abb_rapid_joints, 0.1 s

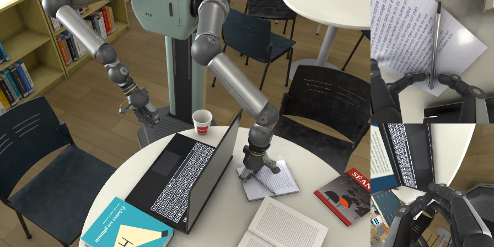R joints 100 11 -116 99 -26 4 -86, 494 167 109, 5 62 -78, -5 -78 -62, 0, tips 0 -8 144, 23 2 146, 0 6 148, -23 2 146. L joints 95 13 119 70 62 14 -18, 501 592 12, -1 1 -100, 93 -37 -1, 22, tips 0 20 128, 23 -103 129, 0 -19 130, -23 -103 129. Torso joints 642. Camera 1212 692 1014, -61 -33 -72, -46 89 -2
T_ROB_R: MoveAbsJ [99.6,11.5,-116.3,99.1,-26.1,3.6,-86.4], vmax, fine, tool0;
T_ROB_R: g_MoveTo 0.0;
T_ROB_R: Set_thumb [0.0,-8.3,144.4];
T_ROB_R: Set_index [23.0,2.0,145.6];
T_ROB_R: Set_middle [0.0,6.1,147.7];
T_ROB_R: Set_ring [-23.0,2.2,146.0];
T_ROB_L: MoveAbsJ [94.8,13.4,118.7,70.5,62.3,14.2,-18.1], vmax, fine, tool0;
T_ROB_L: g_MoveTo 21.8;
T_ROB_L: Set_thumb [0.0,20.3,128.4];
T_ROB_L: Set_index [23.0,-103.1,128.6];
T_ROB_L: Set_middle [0.0,-19.2,130.3];
T_ROB_L: Set_ring [-23.0,-102.7,129.1];
Set_torso [642.0];

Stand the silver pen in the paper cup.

T_ROB_R: MoveAbsJ [99.6,11.4,-116.3,98.9,-26.1,3.7,-86.4], vmax, fine, tool0;
T_ROB_R: Set_thumb [0.0,-6.7,142.9];
T_ROB_R: Set_index [23.0,1.9,145.5];
T_ROB_R: Set_middle [0.0,2.7,146.2];
T_ROB_R: Set_ring [-23.0,1.7,145.3];
T_ROB_L: MoveAbsJ [94.4,13.7,118.9,70.1,62.2,14.2,-17.9], vmax, fine, tool0;
T_ROB_L: g_MoveTo 20.4;
T_ROB_L: Set_thumb [0.0,18.8,129.4];
T_ROB_L: Set_index [23.0,-103.5,128.0];
T_ROB_L: Set_middle [0.0,-17.8,130.9];
T_ROB_L: Set_ring [-23.0,-102.2,128.9];
